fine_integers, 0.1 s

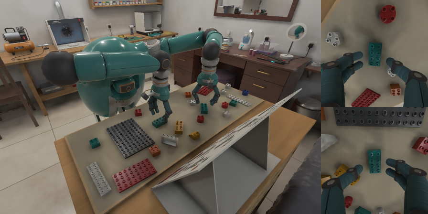R 431 10 913, -4 -1 -100, -100 -2 4, 48, tips 0 -33 146, 12 32 147, -12 32 147. L 484 244 913, 2 1 -100, -72 -69 -3, 48, tips 0 33 146, 12 -32 147, -12 -32 147. Base. Camera 886 -332 1334, -66 50 -56, 62 79 -2
43112,984,91332,22243,-21696,-333,4774,0,-3319,14568,1152,3164,14682,-1151,3165,14682,48358,24378,91270,-28679,12235,-263,4836,0,3339,14589,1152,-3207,14666,-1152,-3207,14666,0,0,0

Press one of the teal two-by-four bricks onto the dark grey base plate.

43076,1009,90993,22235,-21706,-334,4552,0,-3065,14571,1151,2923,14678,-1152,2924,14679,48348,24327,91321,-28680,12222,-269,4835,0,3325,14591,1152,-3246,14701,-1152,-3247,14701,-6,18,0
